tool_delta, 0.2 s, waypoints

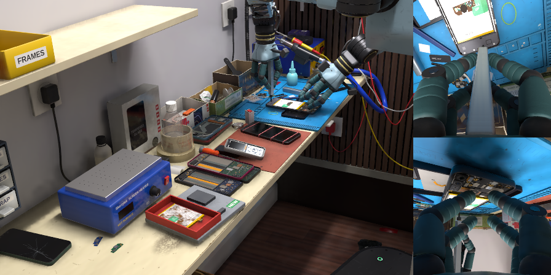R 277 601 1543, -71 70 5, -7 0 -100, 14, tips 19 -15 131, 19 15 131, -19 15 131, -19 -14 131. L 161 567 1621, 3 100 1, -77 3 -64, 7, tips 19 12 131, 19 -11 131, -19 -5 130, -19 5 130. Base. Camera 645, -2 42 91, 100 5 0

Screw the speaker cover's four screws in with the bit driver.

R505499505500501500502t501500500i500503501m500500500r500500500 L500500507500500500493t499485493i499526485m500520488r500479488 B500500500
